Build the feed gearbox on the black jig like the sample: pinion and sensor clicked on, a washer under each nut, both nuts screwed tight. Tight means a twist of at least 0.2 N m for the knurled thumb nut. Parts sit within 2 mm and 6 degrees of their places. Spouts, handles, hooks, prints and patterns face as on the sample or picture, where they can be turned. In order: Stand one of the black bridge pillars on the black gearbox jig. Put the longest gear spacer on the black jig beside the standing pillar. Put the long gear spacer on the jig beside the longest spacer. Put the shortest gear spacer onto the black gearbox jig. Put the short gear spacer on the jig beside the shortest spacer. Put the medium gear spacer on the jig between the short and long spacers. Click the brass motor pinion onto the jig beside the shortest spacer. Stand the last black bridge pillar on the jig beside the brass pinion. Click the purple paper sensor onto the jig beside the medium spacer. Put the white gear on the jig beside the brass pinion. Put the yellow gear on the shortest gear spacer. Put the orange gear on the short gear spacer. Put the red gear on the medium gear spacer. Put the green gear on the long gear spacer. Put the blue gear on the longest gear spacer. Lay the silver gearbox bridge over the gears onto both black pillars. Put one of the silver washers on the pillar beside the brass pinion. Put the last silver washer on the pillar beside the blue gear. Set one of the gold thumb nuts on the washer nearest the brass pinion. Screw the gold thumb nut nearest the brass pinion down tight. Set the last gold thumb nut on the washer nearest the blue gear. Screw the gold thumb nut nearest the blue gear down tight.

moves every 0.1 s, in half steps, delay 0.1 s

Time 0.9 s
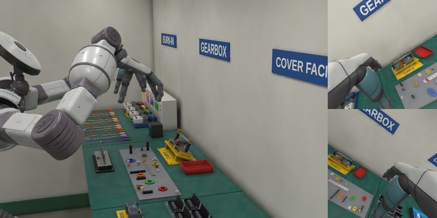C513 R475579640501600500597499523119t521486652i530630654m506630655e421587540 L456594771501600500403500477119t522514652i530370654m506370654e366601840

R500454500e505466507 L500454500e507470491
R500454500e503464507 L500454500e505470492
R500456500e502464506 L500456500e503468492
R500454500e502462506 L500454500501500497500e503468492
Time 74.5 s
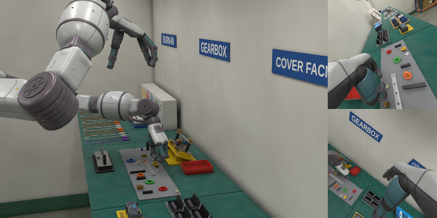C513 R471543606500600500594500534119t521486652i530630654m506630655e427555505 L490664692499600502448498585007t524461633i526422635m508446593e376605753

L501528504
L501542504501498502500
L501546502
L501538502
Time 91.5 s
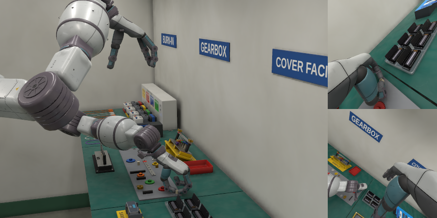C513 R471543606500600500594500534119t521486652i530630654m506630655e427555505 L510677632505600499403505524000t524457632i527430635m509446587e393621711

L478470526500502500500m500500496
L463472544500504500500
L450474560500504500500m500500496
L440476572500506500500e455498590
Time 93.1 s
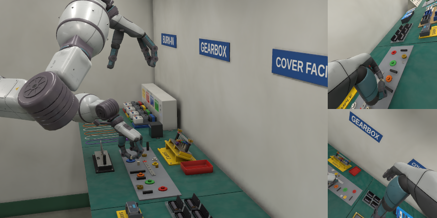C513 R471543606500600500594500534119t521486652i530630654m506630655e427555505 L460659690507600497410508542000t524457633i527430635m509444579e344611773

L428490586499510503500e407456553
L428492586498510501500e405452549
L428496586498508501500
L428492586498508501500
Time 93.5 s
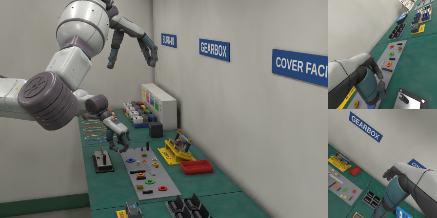C513 R471543606500600500594500534119t521486652i530630654m506630655e427555505 L444657707507600497413508548000t524457633i527430635m509444579e323602785

L429492583499508503500
L437496576499506503500
L445500564498504501500
L462500547500504500500
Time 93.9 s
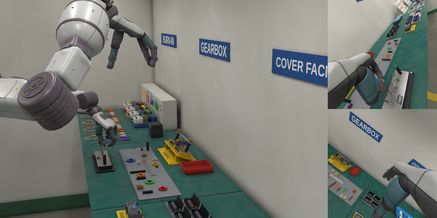C513 R471543606500600500594500534119t521486652i530630654m506630655e427555505 L429656725507600496415508552000t524457633i527430635m509444579e304592792

L475500531
L488502513
L497504503
hold
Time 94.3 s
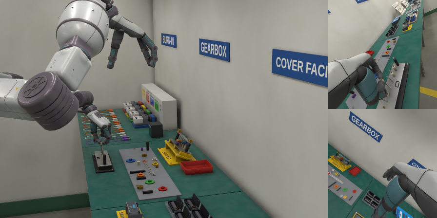C513 R471543606500600500594500534119t521486652i530630654m506630655e427555505 L423656732507600496416508554000t524457633i527430635m509444579e296587793

hold
hold
L500502500
L501504502
L501506502499500503500
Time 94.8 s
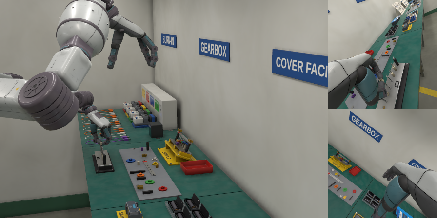C513 R471543606500600500594500534119t521486652i530630654m506630655e427555505 L423656732507600496416508554000t524457633i527430635m509444579e296588793

L500506500
L502504499500500500500
L500504500
L500504500
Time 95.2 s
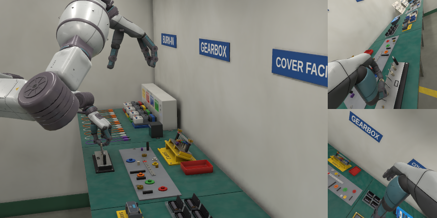C513 R471543606500600500594500534119t521486652i530630654m506630655e427555505 L423657732506600495416507554000t524457633i527430635m509444579e296588793

L500504500
L500506500
L500506500
L500508500
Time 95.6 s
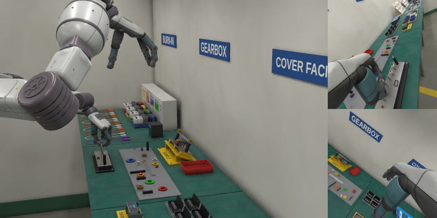C513 R471543606500600500594500534119t521486652i530630654m506630655e427555505 L423658732506600495416508554000t524457633i527430635m509444579e296589793

L500510500
L500512500
L500512500e503496501
L500512500
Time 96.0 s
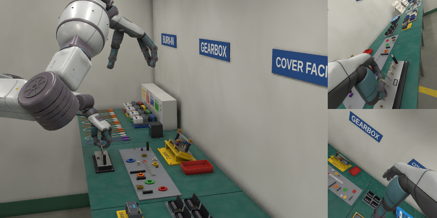C513 R471543606500600500594500534119t521486652i530630654m506630655e427555505 L423660732506600495416508554000t524457633i527430635m509444579e297589793

L500510500
L500512500
L500512500
L500512500
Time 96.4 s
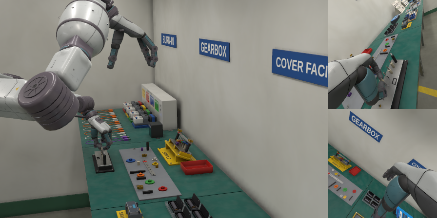C513 R471543606500600500594500534119t521486652i530630654m506630655e427555505 L423663732506600495416508554000t524457633i527430635m509444579e297589793

L500510500
L500512500
L500512500
L500512500
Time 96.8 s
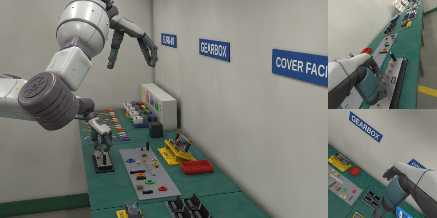C513 R471543606500600500594500534119t521486652i530630654m506630655e427555505 L423666732506600495416507554000t524457633i527430635m509444579e297590792

L500510500
L500512500
L500512500
L500512500
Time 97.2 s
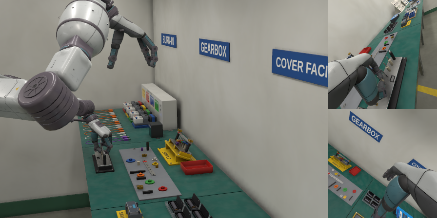C513 R471543606500600500594500534119t521486652i530630654m506630655e427555505 L423668732506600495416508554000t524457633i527430635m509444579e297591792

L499510498
L500510500
L500508500
hold
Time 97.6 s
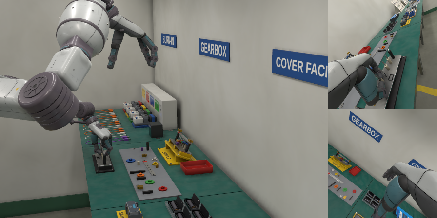C513 R471543606500600500594500534119t521486652i530630654m506630655e427555505 L423670732506600496416507554000t524457633i527430635m509444579e298592792

L500502500
hold
hold
Lt500498499i500502499
L500500500t500501500i500501500
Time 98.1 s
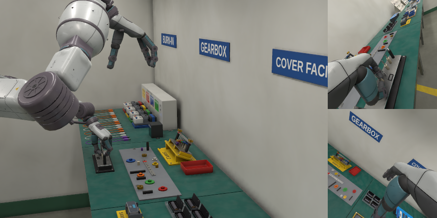C513 R471543606500600500594500534119t521486652i530630654m506630655e427555505 L423670732506600496416507554000t524457633i527430635m509444579e298592792

Li500499500
L500496500
L500490500t500501500i500499500
L500480500t500501500i500499500
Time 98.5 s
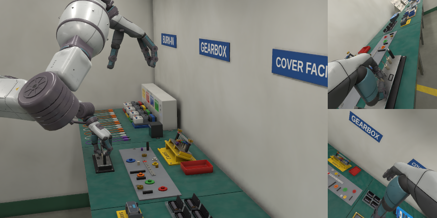C513 R471543606500600500594500534119t521486652i530630654m506630655e427555505 L423670732506600496416507554002t524459633i527429635m509444579e298592792

L500460500t500505500i499495500
L500442500
L502436499t500503500i499495500m500501503
L504440499t500499500m500502508
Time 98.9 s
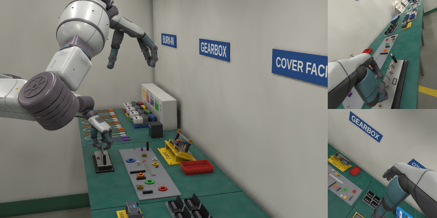C513 R471543606500600500594500534119t521486652i530630654m506630655e427555505 L423660732506600496416508554009t524463633i526424635m509444579e297589793

L522460491500498500500m500502509
L547482482500496500500m500500509
L569504473500492500500e569530489
L585518470500490500500m500499504e581538482
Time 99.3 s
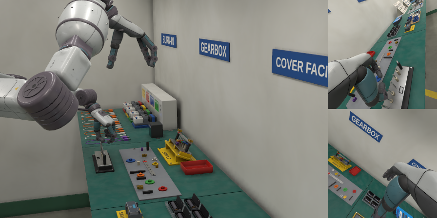C513 R471543606500600500594500534119t521486652i530630654m506630655e427555505 L430653729506600496415508552007t524462633i526422635m509446590e301589793

L591528465500490500500m500500502e586546473
L591530463499490498500e587546469
L591532463501490497500
L587530464501490497500
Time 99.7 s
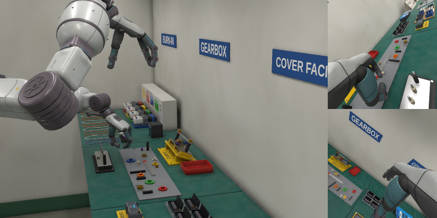C513 R471544606500600500594500534119t521486652i530630654m506630655e427555505 L451660721506600496411508545008t524462633i526422636m509446593e324601785

L578522470501492497500
L563518476501494497500
L545510483501496497500
L528504489
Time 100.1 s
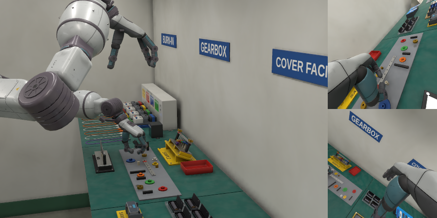C513 R471543606500600500594500534119t521486652i530630654m506630655e427555505 L465664716507600496409508541008t524462633i526422636m509446593e335606780

L511502496
hold
L499500498
hold
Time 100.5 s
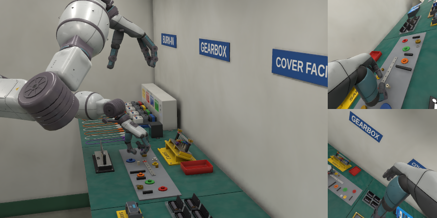C513 R471543606500600500594500534119t521486652i530630654m506630655e427555505 L467664715508600496409508540008t524462633i526422636m509446593e338607778

hold
hold
L500514500t500501501i500499500
L501530502500498500500
L498546501t500501500
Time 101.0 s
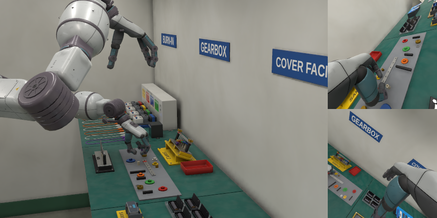C513 R471543606500600500594500534119t521486652i530630654m506630655e427555505 L467665715508600496409509540008t524462633i526422636m509446593e338607778

L498550501
L500542500
L500528500e501504497
L500512500
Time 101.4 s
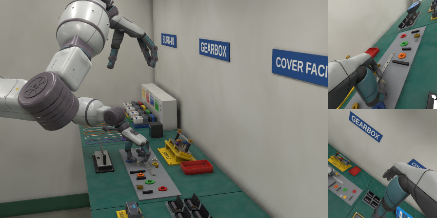C513 R471543606500600500594500534119t521486652i530630654m506630655e427555505 L467674715508600496409508540009t524463633i526421636m509446593e338612776

L501504502
hold
L500500500
Lt500498500i500502500
Lt500495500i500505500
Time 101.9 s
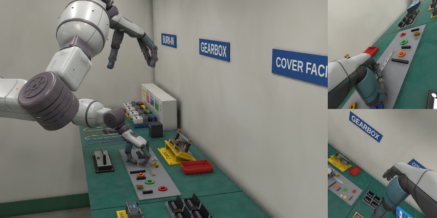C513 R471543606500600500594500534119t521486652i530630654m506630655e427555505 L467676715508600497409509540009t524463633i526421636m509446593e338611776

hold
Lt500496500i501505500
Li501505500
Lt500498500i501505500
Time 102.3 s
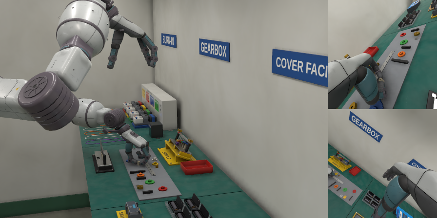C513 R471543606500600500594500534119t521486652i530630654m506630655e427555505 L467676715508600497409509540001t524458633i527427636m509446593e338611776

Lt500501499i500501499
Lt500499498i500502498m500500498
Lt501496497i501504497m500501496
hold
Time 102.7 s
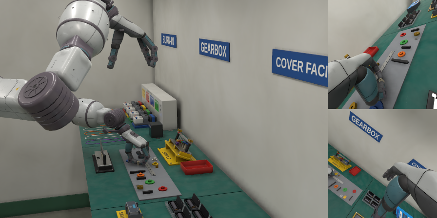C513 R471543606500600500594500534119t521486652i530630654m506630655e427555505 L467676715508600497409509540000t524458632i527429635m509446591e338611776

L500498500t501495499i501504499m500500496
L500492500i500504499m500500496
L498482501t501495499m500500496
L491468504500502500500i501505498m500500496
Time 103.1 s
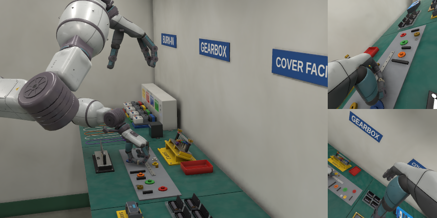C513 R471543606500600500594500534119t521486652i530630654m506630655e427555505 L467675715508600497409509540000t524457633i527429635m509446586e338611776

L477460507t501495498m500500496
L457456510500504500500
L437456514500508500500m500499497
L420456520500510500500
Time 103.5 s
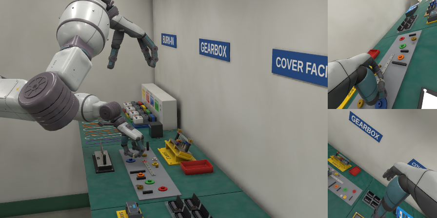C513 R471543606500600500594500534119t521486652i530630654m506630655e427555505 L460666717508600497410509542000t524457633i528430635m509446582e333607780

L406460523499510503500
L400466525499510503500m500499498e414450539
L400470525499510503500e413446536
L408478522499508503500
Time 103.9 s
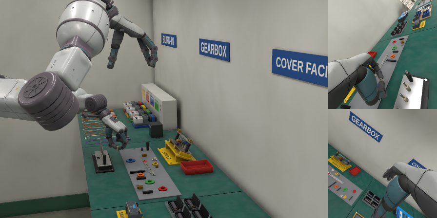C513 R471543606500600500594500534119t521486652i530630654m506630655e427555505 L440658721508600496413509548000t524457633i528430635m509445579e317598788

L422484519499508503500
L444492515
L463498510
L482502505
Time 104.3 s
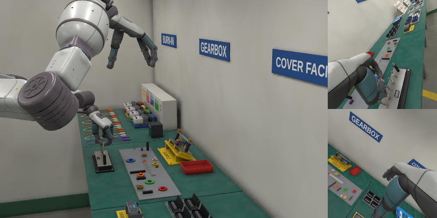C513 R471543606500600500594500534119t521486652i530630654m506630655e427555505 L425655725507600496415508552000t524457633i528430635m509444578e301590792

L496504501500502500500
hold
hold
hold
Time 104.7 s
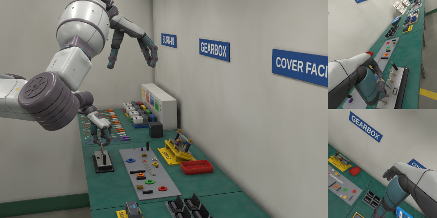C513 R471543606500600500594500534119t521486652i530630654m506630655e427555505 L424655725507600496415508552000t524457633i528430635m509444578e299589793

hold
L500502500
L500504500499500503500
L500506500
L500504500
L500504500
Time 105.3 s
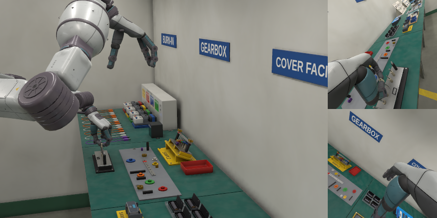C513 R471543606500600500594500534119t521486652i530630654m506630655e427555505 L424656725506600495415508552000t524457633i528430635m509444578e299589793

L500504500
L500506500
L500506500
L500506500
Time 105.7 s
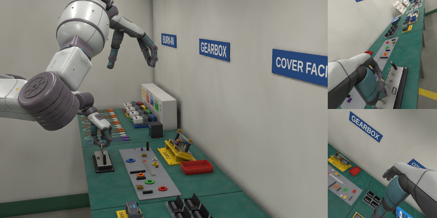C513 R471543606500600500594500534119t521486652i530630654m506630655e427555505 L424657725506600495415507552000t524457633i528430635m509444578e299590793

L500506500
L500508500
L500510500
L500512500
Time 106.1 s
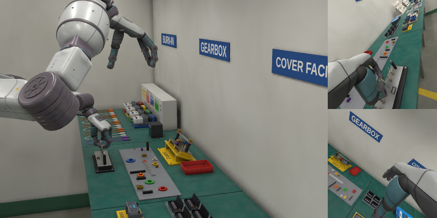C513 R471543606500600500594500534119t521486652i530630654m506630655e427555505 L424658725506600495415507552000t524457633i528430635m509444578e299590792

L500512500
L500512500
L500510500
L500510500
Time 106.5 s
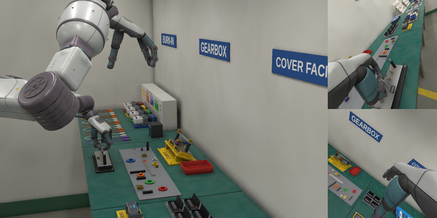C513 R471543606500600500594500534119t521486652i530630654m506630655e427555505 L424661725506600495415507552000t524457633i528430635m509444578e300591792

L500512500
L500512500
L500512500
L500512500
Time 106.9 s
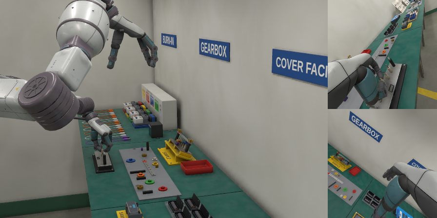C513 R471543606500600500594500534119t521486652i530630654m506630655e427555505 L424663726506600495415507553000t524457633i528430635m509444578e300592792

L500512500t502494499i500505498
L500510500
L500510500
L500512500
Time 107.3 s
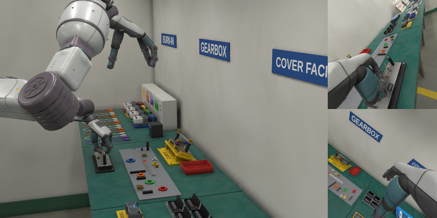C513 R471543606500600500594500534119t521486652i530630654m506630655e427555505 L424666726506600495415508553000t524457633i527430636m509444578e300593792

L500512500
L500512500
L500510500
L499508498
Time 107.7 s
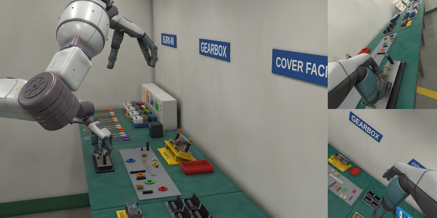C513 R471543606500600500594500534119t521486652i530630654m506630655e427555505 L424668726506600495415507552000t525457634i527430636m509444578e300594791

L499508498
hold
hold
hold
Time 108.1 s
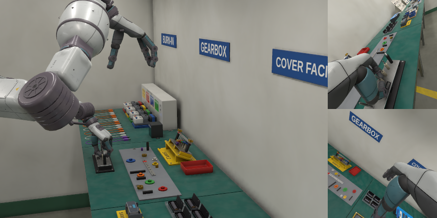C513 R471543606500600500594500534119t521486652i530630654m506630655e427555505 L424670725506600495415507553000t525457634i527430636m509444578e300595791

L500500500t501496498i501504498
Lt500499499i500501499
L500498500t500501500i500499500
L500496500
L500488500t500501500i500499500
L500478500i500499500
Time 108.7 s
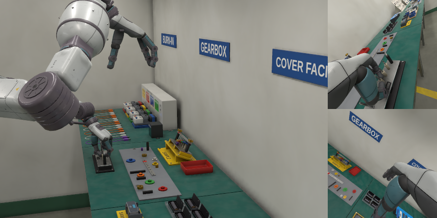C513 R471543606500600500594500534119t521486652i530630654m506630655e427555505 L424669725506600495415507553002t524458634i527428636m509444578e300595791

L500458500t500503500i499497500e497476508
L500440500t500505500i499494500m500501504
L506438500502500499500m500501507
L517452494501502497500t500501500m500500507
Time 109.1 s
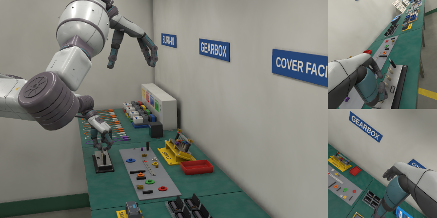C513 R471543606500600500594500534119t521486652i530630654m506630655e427555505 L424659725506600496415508552008t524462634i526424636m509445581e300591792

L544472485505502496500t500499500m500500508
L571488477509504495500m500500507
L592504471512506493500m500501506
L601512468514508491500m500500503
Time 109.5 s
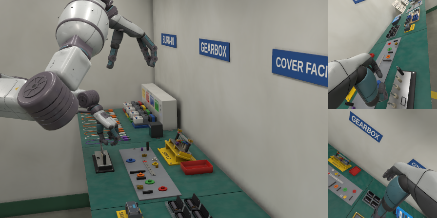C513 R471543606500600500594500534119t521486652i530630654m506630655e427555505 L435654722509600500417508555008t524462634i526422636m509445591e308593791

L602516465515508488500e595536468
L600518466514508486500e593530464
L600518466516510485500
L602520465516510485500
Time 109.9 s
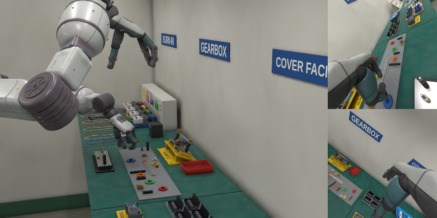C513 R471543606500600500594500534119t521486652i530630654m506630655e427555505 L458658715517598509421508561008t524462634i526422636m509446593e329601784

L602520465514508486500
L599520466512508487500
L585514471510506488500
L571510477509504490500
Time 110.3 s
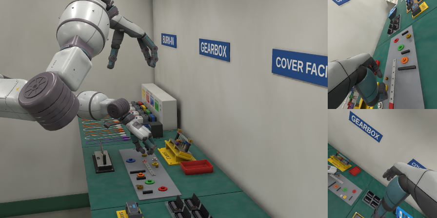C513 R471543606500600500594500534119t521486652i530630654m506630655e427555505 L480661709526595517426509567008t524462634i526422636m509446593e347607774

L549506483508502493500
L532504490504502494500
L516502496
hold
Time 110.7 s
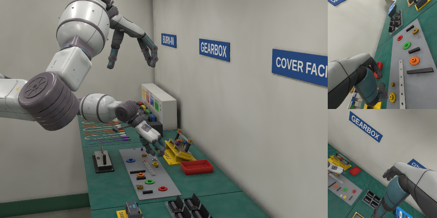C513 R471543606500600500594500534119t521486652i530630654m506630655e427555505 L490663706531593520428509569008t524462634i526422636m509446593e356609768

hold
hold
L500514500
L501530502e499504496
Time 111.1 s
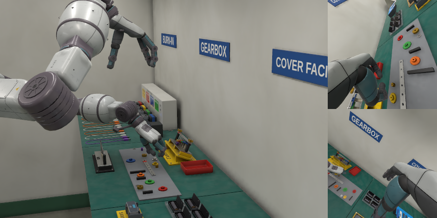C513 R471543606500600500594500534119t521486652i530630654m506630655e427555505 L490663706531593520428509569008t524462634i526422636m509446593e357609767

L499546503
L499550503
L497544499
L502524499500500500500
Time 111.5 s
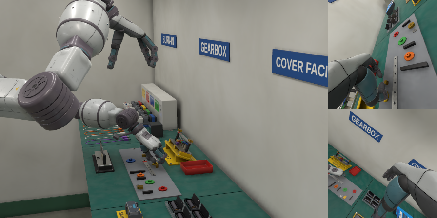C513 R471544606500600500594500534119t521486652i530630654m506630655e426555505 L489673706531593520428509569008t524462634i526422636m509446593e356611766

L502512499
hold
hold
hold
Lt500497500i501504500
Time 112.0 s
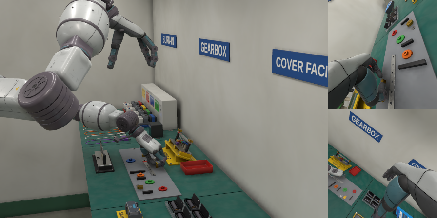C513 R471543606500600500594500534119t521486652i530630654m506630655e427555505 L490675706531593520428509569008t524462634i526422636m509446593e356613765

Lt500495500i501506500
Li501506500
Lt500497500i500506500
Lt500497500i500506500
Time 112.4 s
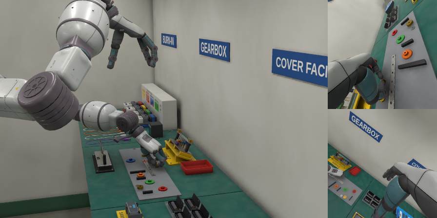C513 R471543606500600500594500534119t521486652i530630654m506630655e427555505 L490675706531593520428509569000t524457634i527429636m509446593e356613765

Lt500497500i501506500
Lt500501499i500501499
Lt501498498i501502498m500500499
Lt501497498i501503497m500500496
